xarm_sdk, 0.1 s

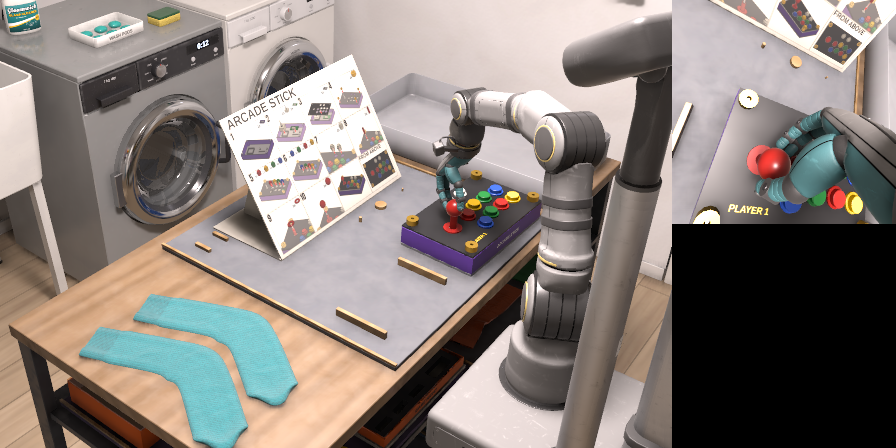R 380 -220 115, -40 23 -89, 77 -44 -46, 39, tips 13 13 105, 17 65 105, 3 65 105. Base. Camera -305 1063 1023, 50 -66 -55, -79 -61 1
arm.set_servo_cartesian([379.7, -220.4, 115.3, -152.9, 0.1, 60.1])
arm.set_gripper_position(412)
arm.move_thumb(13.4, 13.2, 104.8)
arm.move_index(17.3, 65.1, 105.2)
arm.move_middle(3.5, 64.7, 104.9)
base.move(0.0, 0.0, 0.0)

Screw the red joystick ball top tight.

arm.set_servo_cartesian([379.1, -218.5, 115.1, -152.9, 0.1, 93.6])
arm.set_gripper_position(413)
arm.move_thumb(13.3, 13.2, 104.8)
arm.move_index(17.3, 65.3, 105.2)
arm.move_middle(3.5, 64.8, 104.9)
base.move(0.0, -0.1, 0.0)
